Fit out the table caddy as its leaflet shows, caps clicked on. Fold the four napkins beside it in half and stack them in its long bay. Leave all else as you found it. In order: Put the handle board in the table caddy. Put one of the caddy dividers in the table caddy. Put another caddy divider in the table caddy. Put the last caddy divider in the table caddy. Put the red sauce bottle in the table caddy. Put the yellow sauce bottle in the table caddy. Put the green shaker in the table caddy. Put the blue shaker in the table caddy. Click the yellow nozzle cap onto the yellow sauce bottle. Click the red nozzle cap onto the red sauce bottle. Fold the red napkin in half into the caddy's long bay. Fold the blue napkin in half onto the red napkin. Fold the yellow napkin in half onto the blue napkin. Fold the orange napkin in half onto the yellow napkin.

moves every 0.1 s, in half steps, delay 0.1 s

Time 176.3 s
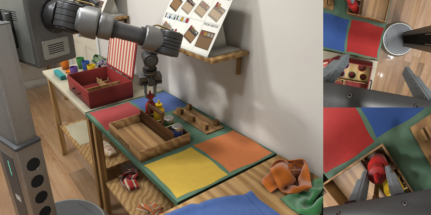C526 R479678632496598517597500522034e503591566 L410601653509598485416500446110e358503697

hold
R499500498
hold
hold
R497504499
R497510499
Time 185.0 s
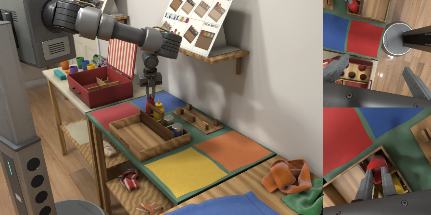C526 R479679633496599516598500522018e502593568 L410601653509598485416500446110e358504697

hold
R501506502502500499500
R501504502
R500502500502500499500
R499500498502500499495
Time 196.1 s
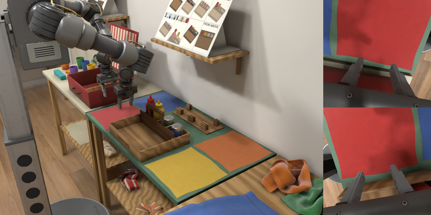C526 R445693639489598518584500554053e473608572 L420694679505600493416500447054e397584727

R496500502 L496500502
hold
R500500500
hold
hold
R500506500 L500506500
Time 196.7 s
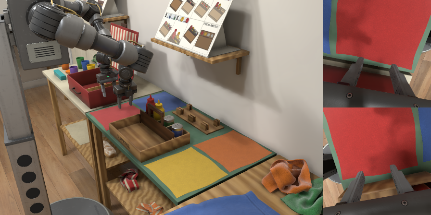C526 R445693639489598518584500554053e472608572 L419694679505600493416500446054e397584727

R499514498 L500512500e489518501
R499524498 L500522500e482532500
R499530498 L500530500
R499538498 L499538498
R500542500 L499542498
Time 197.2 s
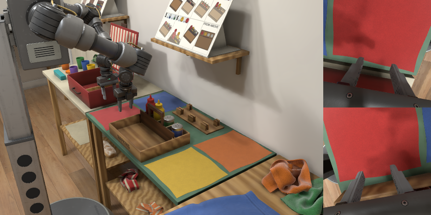C526 R445700639489598518584500554053e470611572 L419700679505600493416500446054e394591726

R500546500 L500546500
R499546498 L500544500
R499542498 L497540499
R500536500 L499534498
R500526500 L498526501500498500500
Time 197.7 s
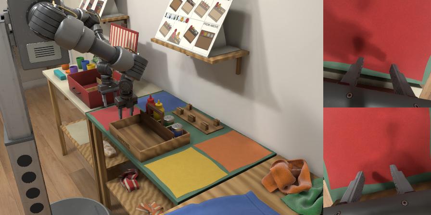C526 R445711639489598518584500554053e466617573 L419711679505600493415500447054e394598723

R500518500 L500516500
L500508500
hold
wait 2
R500500500 L500500500
R500502500 L500504500
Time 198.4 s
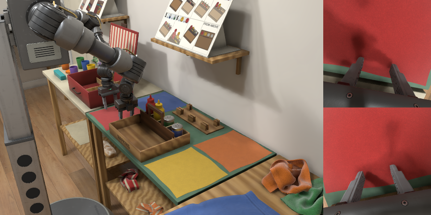C526 R445713639489598518584500554053e465618573 L419714679505600493416500446054e394600722

R500504500
R500506500 L499506498
R498506501
L499506498
R500504500 L502506499
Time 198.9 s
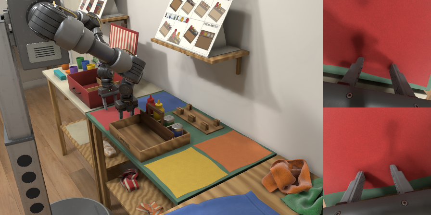C526 R445715640489598518584500554053e464618573 L419715679505600493416500446054e394601722

R500506500 L500506500
L500504500
R498504501 L499504498
L499504498
hold
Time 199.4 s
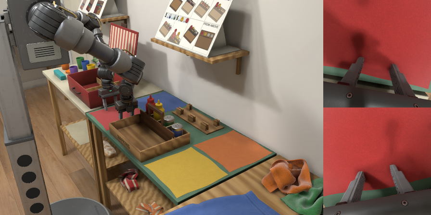C526 R445716640489598518584500554053e463619574 L419716679505600493416500446054e394602721

R500502500
R500502500
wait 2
R500504500
L499506498
hold
R500504500500500500495 L499504498498500501493
hold
R500506500
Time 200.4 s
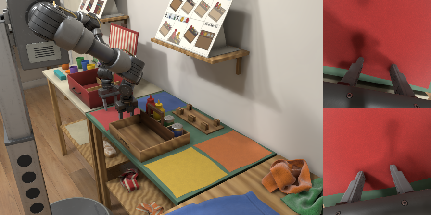C526 R444716640488598518584500554048e463619574 L420716679504600493416500446047e394602721

L499506498
R500504500500500500493 L499506498500500500494
hold
hold
R503506501 L500504500
R503506501499500498493 L500504500499500498493
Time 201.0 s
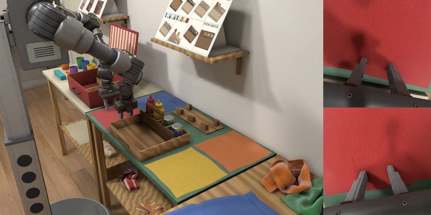C526 R444716640488598518584500554042e463619574 L419716679504600493416500446042e394602721

hold
R503504501 L500506500
hold
R503504501500500500494 L500506500500500500494
hold
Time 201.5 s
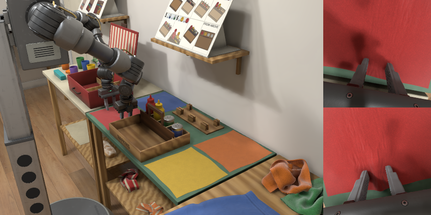C526 R444716640489598517584500554030e463619574 L419716678505600493416500446030e394602721

R503506501 L501506502500500500500
hold
R503506501502500499493 L501504502500500500493
hold
L501506502
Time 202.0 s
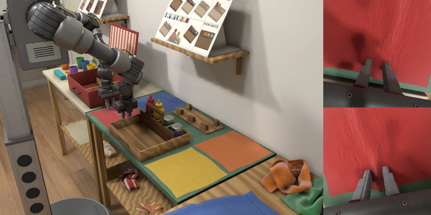C526 R444716640488598518584500554024e463619574 L419716678505600493416500446023e394602721

R503504501
R503504501500500500494 L501506502500500500493
R503506501
hold
hold
R503506501499502498493 L500506500500500500494
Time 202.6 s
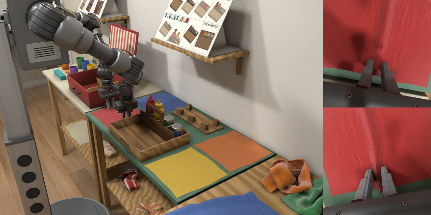C526 R444716640488598518584500555018e463619574 L419716678505600493416500446017e394602721

hold
hold
hold
R503504501500500500496 L500506500498500501495
hold
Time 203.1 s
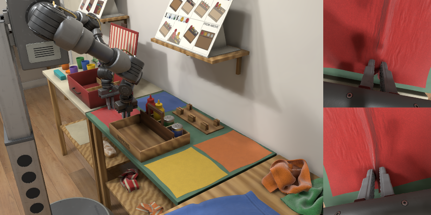C526 R444716640489598517584500554007e463619574 L419716678505600493416500446007e394602721

R503506501 L499506503
hold
R503506501502500499495 L499506503500500500495
hold
hold
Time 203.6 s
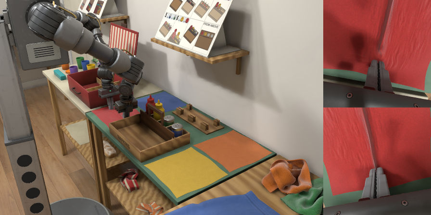C526 R444716640489598518584500554002e463619574 L420716678505600492416500446002e394602721

hold
R502504499
hold
R502506499
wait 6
R502502499 L498502501
R502498499 L498498501
R502490499 L499490503
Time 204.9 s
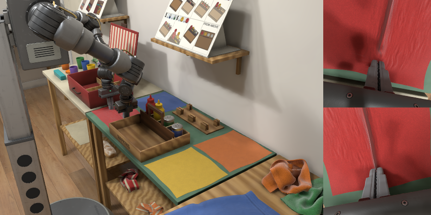C526 R444716640489598518584500554002e463619574 L420716678505600492416500446002e394602722

R504482498 L499482503
R503476496497500499500 L498476501
R503472496 L498474501503502501500
R502472499 L499472503
R504474498 L497472504
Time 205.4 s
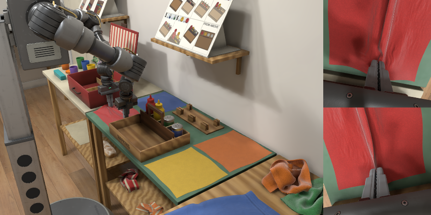C526 R445709640489598517584500554002e466616573 L419710678505600493416500446002e394598724

R503476496 L499474503
R503478496 L499478503
R503484496 L496486502
R503488496 L497490504
hold
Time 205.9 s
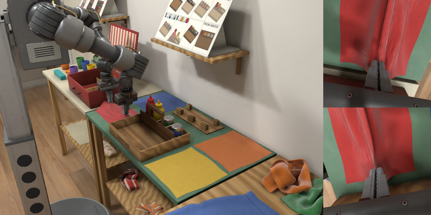C526 R445704639489598517584500554002e468614572 L419705679505600493416500446002e393595725

L499498503
hold
hold
R501494497 L498494501
R499486498 L500486500
R501474497 L500474500
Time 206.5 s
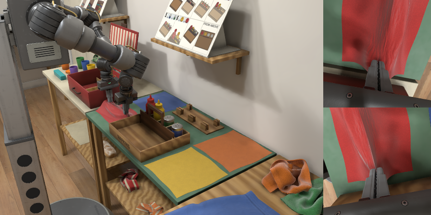C526 R445703639489598517584500554002e469614572 L419703679505600493416500446002e394593726

R501468497 L501466497
R500458500 L501458497
R500450500 L501452497
R500448500 L500448500
R500448500 L500448500
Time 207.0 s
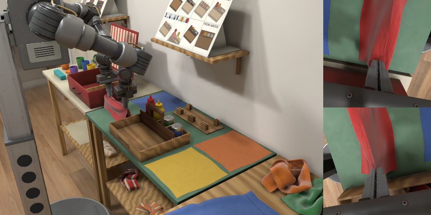C526 R445692639489598517584500554002e472609572 L420692678505600493416500446002e394586728

R499450498e518468504 L500448500
R499448498e523456508 L500448500
R500448500e524448510 L500448500
R500448500e523444513 L500448500
R500448500e520442512 L500448500
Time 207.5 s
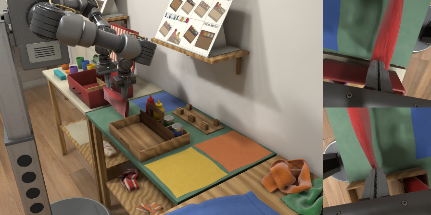C526 R445678639489598517584500554002e477598574 L420679678505600493416500446002e394577731

R500450500e516450509 L498450501
R498454501e514454509 L498456501
R497462499e512454510 L500462500
R500470500e510462506 L500470500
R500480500e505478502 L500480500
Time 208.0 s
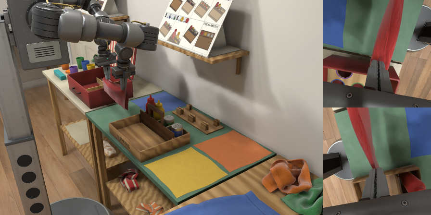C526 R445667639489598517584500554002e481586576 L420668678505600493416500446002e394569732

R500490500 L500490500
hold
hold
hold
hold
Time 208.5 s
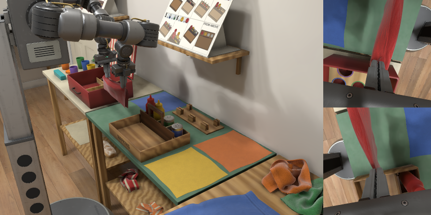C526 R445666639489598517584500554002e481585577 L420666678505600493416500446002e394568732

hold
hold
hold
hold
hold
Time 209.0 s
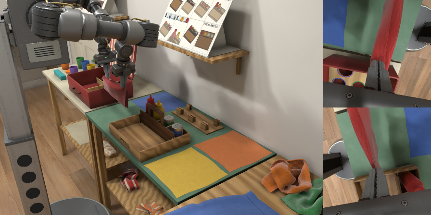C526 R445666639489598517584500554002e481585577 L420666678505600493416500446002e394568732

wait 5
R505500493 L505500493
R510500485 L510500485500498500500
R518500474 L518500474
R527500465 L525500466e541500474
R532500458 L531500456e550500467
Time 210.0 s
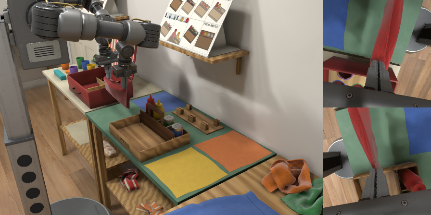C526 R448666635489598517584500554002e484585572 L423667674505600493416500446002e400568728

R535500452 L535500452e555498462
R538500448 L537500451
R538500448 L537500451
R537500451 L536500449
R537502451 L536500449
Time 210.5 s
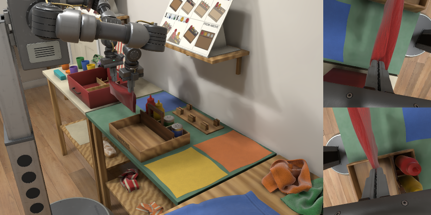C526 R458666622489598517584500554002e490584557 L432667661504600493416500446002e413569717

R537500451 L535500452
R538500448 L535500452
R536500449 L537500451
R537502451e511488444 L537500451
R537502451 L537500451
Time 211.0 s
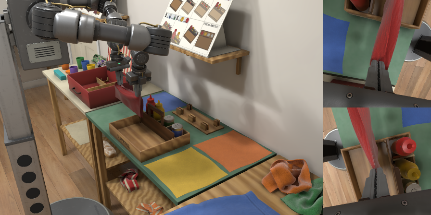C526 R467667609489598517584500554002e493583542 L442667648504600493416500446002e424570705

R537500451 L537500451
R536500449 L537500451
R537500451 L535500452
R537500451 L535500452
R537500451 L536502449
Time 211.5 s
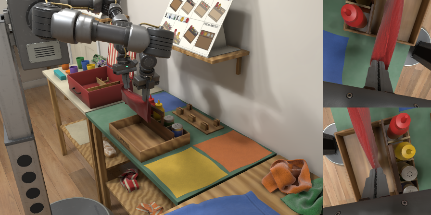C526 R477667597489598517584500554002e494581528 L452667636504600493416500446002e431571692

R537500451 L536502449
R539502450 L537500451e522496448
R538500448 L537500451e521494446
R535502450 L535500452
R533506455 L534506457
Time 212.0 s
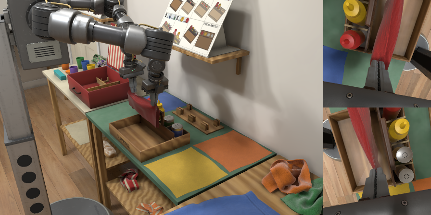C526 R486667584489598517584500554002e493579515 L461667623504600493416500446002e437571677

R530514463 L529514464
R523532479 L521532480
R514546492e496518502 L512546493
R507550501 L508550502
R506544503 L503546505
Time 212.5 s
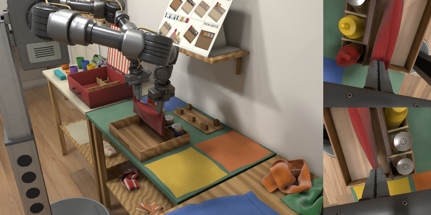C526 R492676579489598517584500554002e492582512 L467676617504600493416500446002e438578669

R504534503 L502534504
R501524502 L501524502
R500512500 L501512502
hold
hold
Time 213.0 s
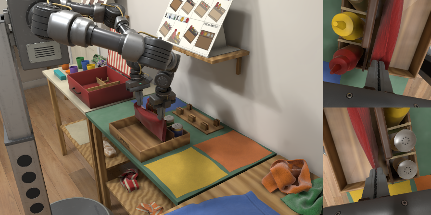C526 R492681579489598517584500554002e491586514 L467681618505600493416500446002e438581668

hold
hold
hold
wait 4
R501502502 L501504502
R503506501 L501508502
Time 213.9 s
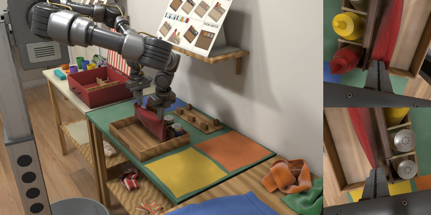C526 R492681579489598517584500554002e491586514 L467681618505600493416500446002e438582669

R503512501 L501512502
R500516500 L500514500
R496520497 L497518499
R493520495501500497500 L491520496
R489520492 L487522493502500499500
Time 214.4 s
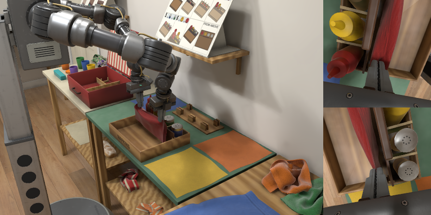C526 R492685579489598517584500554002e490588514 L467685618505600493416500446002e437584667

R485520490501500497500 L484520491
R483520489501500497500 L483520489501500497500
R483518489 L483520489501500497500
R483518489502500499500 L484518491
R484518491502500499500 L482518492502500499500
